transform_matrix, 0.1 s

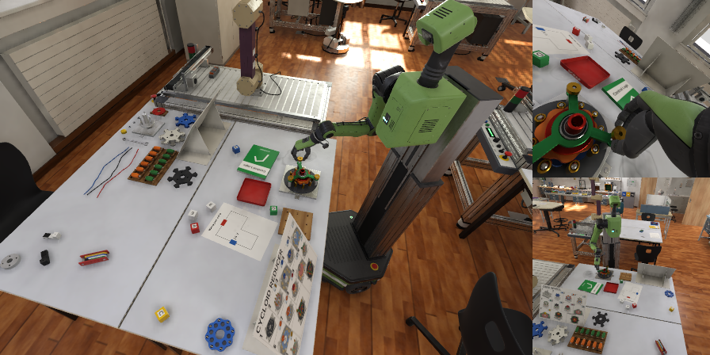R 359 -247 824, 0 -1 -100, 96 -28 0, 22, tips 15 27 124, 24 64 125, 6 65 125, -10 43 56. Base. Camera 747 721 1789, -14 -66 -74, -98 17 3
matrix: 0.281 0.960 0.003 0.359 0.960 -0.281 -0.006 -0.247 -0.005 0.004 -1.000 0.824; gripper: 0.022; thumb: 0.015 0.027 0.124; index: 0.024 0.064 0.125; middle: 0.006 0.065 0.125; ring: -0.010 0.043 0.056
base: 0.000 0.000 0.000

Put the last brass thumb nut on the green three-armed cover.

matrix: 0.273 0.962 0.003 0.359 0.962 -0.273 -0.006 -0.247 -0.005 0.004 -1.000 0.817; gripper: 0.007; thumb: 0.016 0.038 0.121; index: 0.023 0.059 0.124; middle: 0.006 0.060 0.123
